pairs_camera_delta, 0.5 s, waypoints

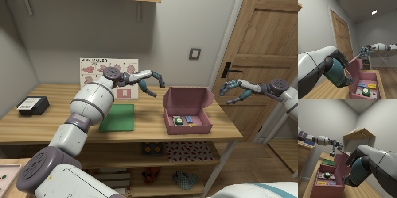R 440 -9 844, -73 56 39, -65 -74 -16, 44, tips 21 26 153, 30 90 155, 5 90 154. L 47 -50 801, 67 62 41, -63 77 -12, 44, tips 21 -26 154, 30 -90 154, 6 -90 155. Base. Camera 649, 6 -82 -56

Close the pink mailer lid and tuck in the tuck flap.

R: position x=+2 y=-38 z=+31 rotation rx=-17.6 ry=-7.4 rz=+7.6 grip=+1 thumb thumb_x=+0 thumb_y=+0 thumb_z=+0 index index_x=+0 index_y=+0 index_z=+0 middle middle_x=+0 middle_y=+0 middle_z=+0 | L: position x=-12 y=-11 z=+33 rotation rx=-8.4 ry=+6.4 rz=-10.8 grip=-1 thumb thumb_x=+0 thumb_y=+0 thumb_z=+0 index index_x=+0 index_y=+0 index_z=+0 middle middle_x=+0 middle_y=+0 middle_z=+0 | base forward=+0 left=+0 turn_left=+0.0
